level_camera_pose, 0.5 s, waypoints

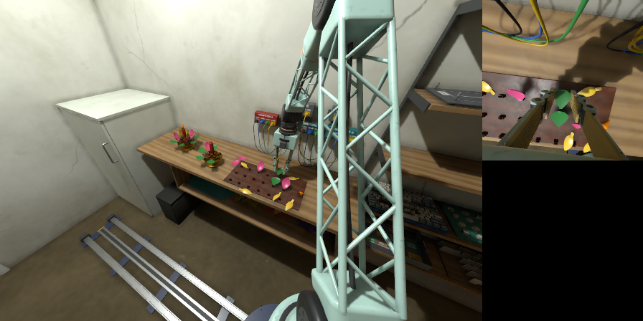R 237 618 746, -2 100 -4, 87 0 -49, 41. Base. Head -20 37. Camera 682, 0 60 80, 100 0 0
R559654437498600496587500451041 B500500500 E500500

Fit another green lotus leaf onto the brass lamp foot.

R545643445498600496588500452039
